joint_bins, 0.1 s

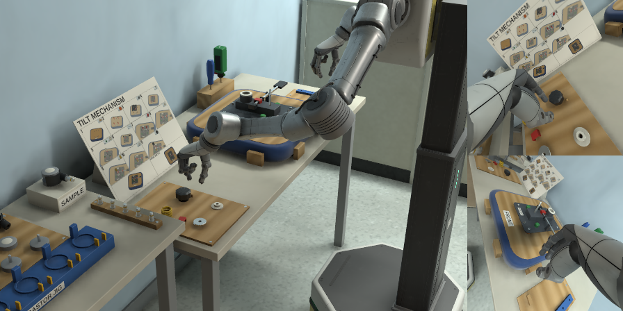R joints 5 72 -49 139 24 -45 34, 403 -256 180, 0 1 -100, 76 65 1, 26, tips 15 29 134, 26 72 136, 7 72 135, -11 43 71. L joints -7 67 -25 103 34 -35 39, 494 543 100, 0 -1 -100, -100 -3 0, 14, tips 15 -30 134, 16 -72 136, 7 -47 80, -11 -43 71. Torso joints 870. Base. Camera -458 1999 1116, 43 -77 -48, -87 -49 0

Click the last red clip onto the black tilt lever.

128 128 128 128 128 128 128 65 128 128 128 128 128 128 128 128 128 128 128 128 126 128 132 118 130 133 128 34 128 128 128 128 128 128 128 128 128 128 128 128 128 128 128 128
